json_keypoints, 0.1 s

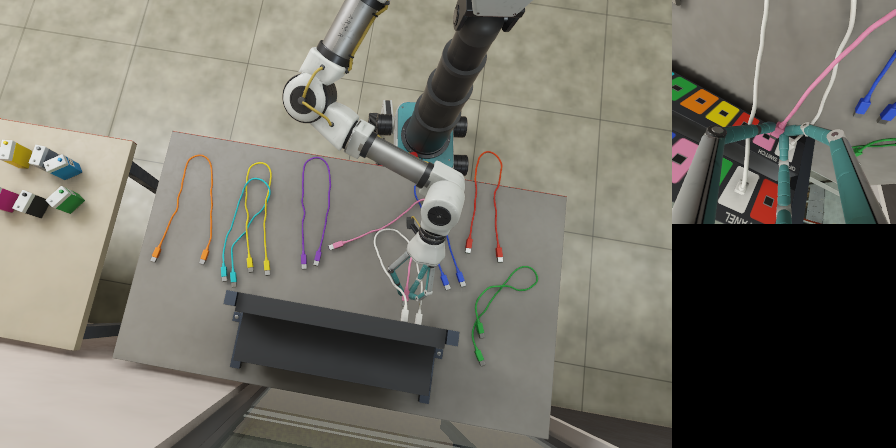R 657 -152 99, 58 -10 -81, 14 99 -2, 7, tips 0 -20 198, 5 2 198, -4 2 197. Base. Camera 712 -332 1218, -20 -1 -98, -3 100 0
{"arm": {"points": [587.9, -140.5, 196.3, 655.3, -165.8, 99.3, 659.2, -139.0, 98.8], "thumb": [0.0, -19.8, 198.4], "index": [5.2, 2.2, 197.8], "middle": [-3.8, 2.2, 197.0]}, "base": [0.0, 0.0, 0.000]}

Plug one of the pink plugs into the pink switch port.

{"arm": {"points": [604.2, -150.4, 185.9, 671.7, -175.1, 88.9, 675.5, -149.1, 88.5], "thumb": [0.0, -0.4, 192.2], "index": [-5.7, -13.9, 190.3], "middle": [6.6, -12.3, 190.0]}, "base": [0.0, 0.1, 0.000]}
